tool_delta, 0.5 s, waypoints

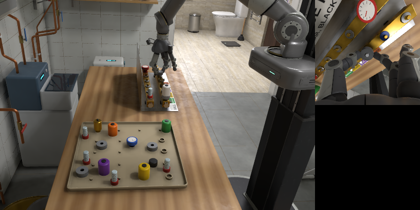R 49 586 1502, 0 100 0, 65 1 76, 33, tips 0 -31 175, 30 103 173, 0 26 178, -30 95 177. Base. Camera 677, 3 47 88, 100 -6 0

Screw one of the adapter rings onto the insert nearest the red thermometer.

R500500506500500520485t500512497i500505497m500483495r500500500 B500500500
